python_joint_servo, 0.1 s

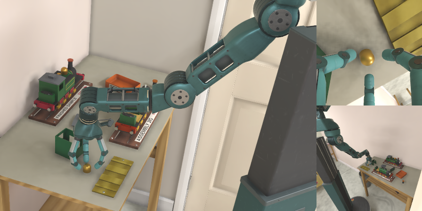R joints -61 34 49 -24 -78 -99, 317 411 32, -26 7 -96, -92 27 27, 50, tips 0 -34 152, 29 17 153, -29 17 152. Torso joints 833. Base. Camera -780 892 1013, 71 -47 -52, -48 -87 12
arm.servo_j([-1.056, 0.588, 0.850, -0.418, -1.356, -1.733])
arm.gripper.move(0.050)
arm.move_thumb(0.000, -0.034, 0.152)
arm.move_index(0.029, 0.017, 0.153)
arm.move_middle(-0.029, 0.017, 0.152)
torso.move(0.833)
base.move(0.000, 0.000, 0.000)

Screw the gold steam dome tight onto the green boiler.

arm.servo_j([-1.057, 0.596, 0.805, -0.424, -1.319, -1.714])
arm.gripper.move(0.041)
arm.move_thumb(0.000, -0.029, 0.152)
arm.move_index(0.024, 0.014, 0.153)
arm.move_middle(-0.025, 0.015, 0.152)
